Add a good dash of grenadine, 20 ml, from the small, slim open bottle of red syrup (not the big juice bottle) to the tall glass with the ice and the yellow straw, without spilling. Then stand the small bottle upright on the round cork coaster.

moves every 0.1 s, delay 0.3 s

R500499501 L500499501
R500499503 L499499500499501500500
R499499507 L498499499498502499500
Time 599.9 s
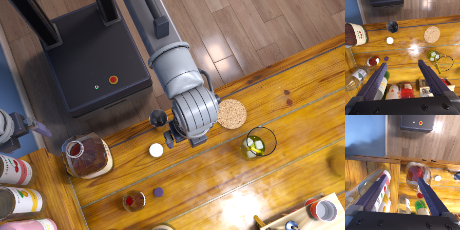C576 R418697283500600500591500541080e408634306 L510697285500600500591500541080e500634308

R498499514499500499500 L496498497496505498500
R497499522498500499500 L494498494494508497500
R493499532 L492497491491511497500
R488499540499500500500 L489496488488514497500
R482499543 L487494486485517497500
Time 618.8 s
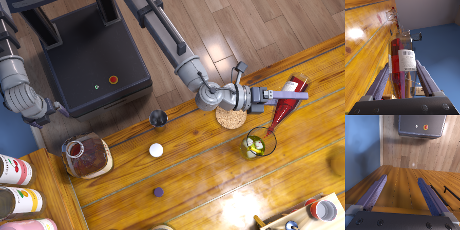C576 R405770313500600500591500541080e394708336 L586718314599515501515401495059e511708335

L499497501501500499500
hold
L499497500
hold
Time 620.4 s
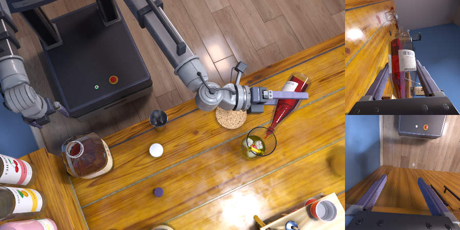C576 R405770313500600500591500541080e394708336 L586717314599514502515401494059e510708334

hold
hold
hold
hold
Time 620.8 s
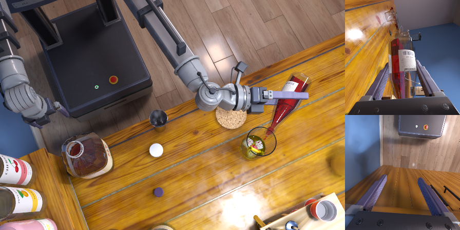C576 R405770313500600500591500541080e394708336 L586717314599514502514401493059e511708334

hold
hold
hold
hold
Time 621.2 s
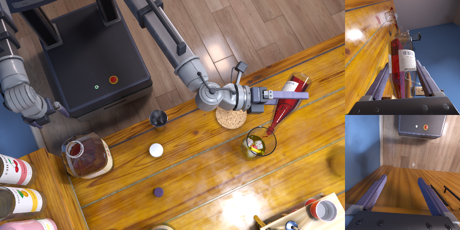C576 R405770313500600500591500541080e394708336 L586717314599514502514401493059e511708334

hold
hold
hold
hold
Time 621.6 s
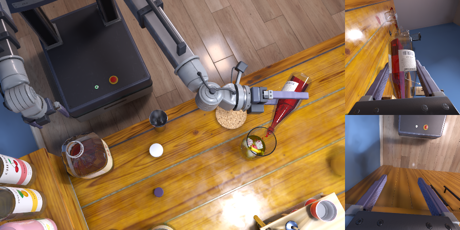C576 R405770313500600500591500541080e394708336 L586717314599514502514401493059e511708334

hold
hold
hold
hold
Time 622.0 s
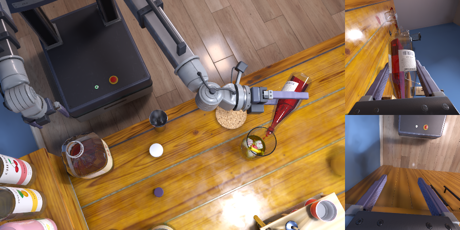C576 R405770313500600500591500541080e394708336 L586717314599514502514401493059e511708334

hold
hold
hold
hold
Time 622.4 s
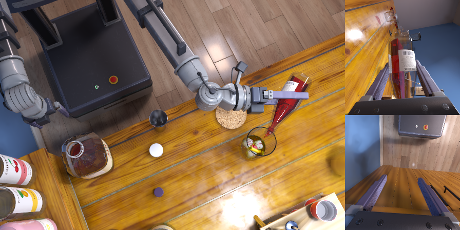C576 R405770313500600500591500541080e394708336 L586717314599514502514401493059e511708334

hold
hold
hold
hold
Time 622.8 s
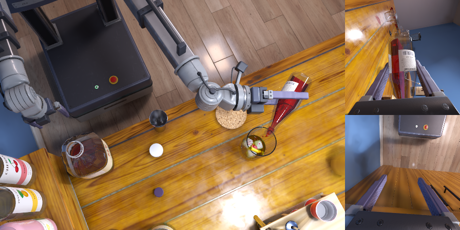C576 R405770313500600500591500541080e394708336 L586717314599514502514401493059e511708334

hold
hold
hold
hold
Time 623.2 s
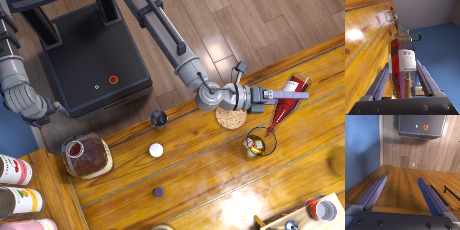C576 R405770313500600500591500541080e394708336 L586717314599514502514401493059e511708334

hold
hold
L499499501
L499502500498500501500
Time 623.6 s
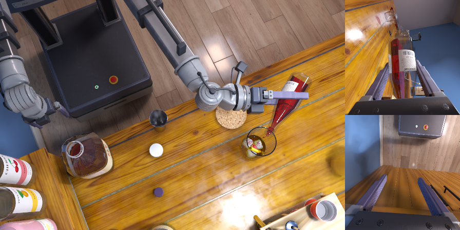C576 R405770313500600500591500541080e394708336 L586717314599514502514401493059e511708334

L499506500495500503500
L499512499491500506500
L498517499487500509500
L497518498484500509500
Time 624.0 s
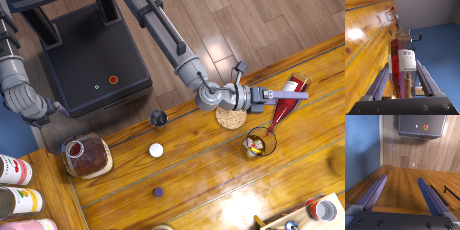C576 R405770313500600500591500541080e394708336 L586718314599516501516401496059e511708335

L496516499483499509500
L496511504483498506500
L495505509482497504500
L494502512481497503500
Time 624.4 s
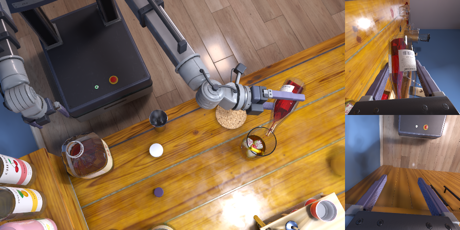C576 R405770313500600500591500541080e394708336 L585725314596528497528405517059e511708336

L492503512482496503500
L491507510483496505500
L489510507483498507500
L487515503484500510500
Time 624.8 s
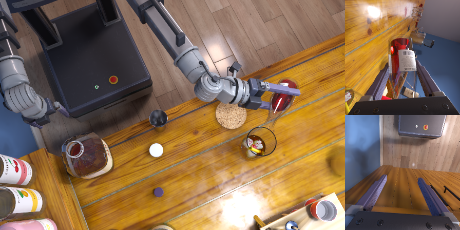C576 R405770313500600500591500541080e394708336 L583728318595532494531415542059e510708342

L486518499485501512500
L485519495486503513500
L484518493487504513500
L484516493487505513500
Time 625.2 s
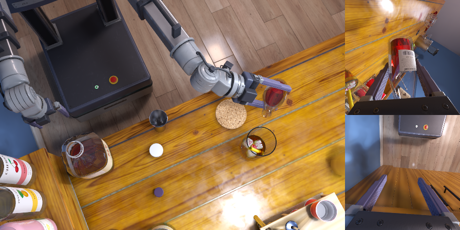C576 R405770313500600500591500541080e394708336 L578734319590541487541431560058e507708348

L484514492487505513500
L483512493486504513500
L483508494486504512500
L483505497485503511500
